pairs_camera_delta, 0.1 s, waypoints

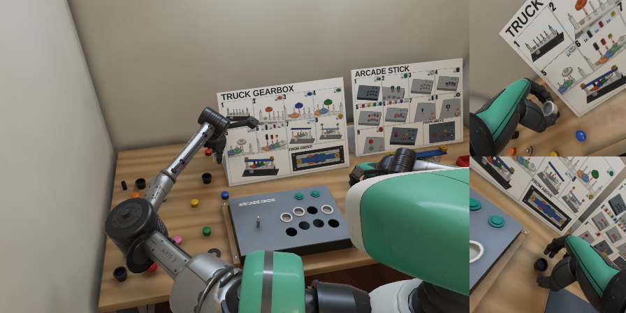R 375 108 1038, 2 78 63, -18 -61 77, 47, tips 15 16 124, 24 78 125, 6 78 125, -10 40 66, -22 39 60. L -50 -2 1066, 1 77 63, 16 62 -77, 22, tips 15 -26 124, 24 -63 126, 6 -65 125, -10 -41 57, -22 -41 52. Base. Camera 789, -2 -78 -63

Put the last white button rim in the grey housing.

R: position x=+0 y=+0 z=+0 grip=+1 thumb thumb_x=+0 thumb_y=+0 thumb_z=+0 index index_x=+0 index_y=+1 index_z=+0 middle middle_x=+0 middle_y=+1 middle_z=+0 ring ring_x=+0 ring_y=+0 ring_z=+0 little little_x=+1 little_y=+0 little_z=-1 | L: position x=+66 y=+28 z=-36 rotation rx=-0.8 ry=+3.8 rz=+2.9 grip=-14 thumb thumb_x=+1 thumb_y=-11 thumb_z=-3 index index_x=-1 index_y=+4 index_z=-2 middle middle_x=+0 middle_y=+6 middle_z=-2 ring ring_x=+0 ring_y=-1 ring_z=-1 little little_x=+0 little_y=+0 little_z=+0 | base forward=+0 left=+0 turn_left=+0.0
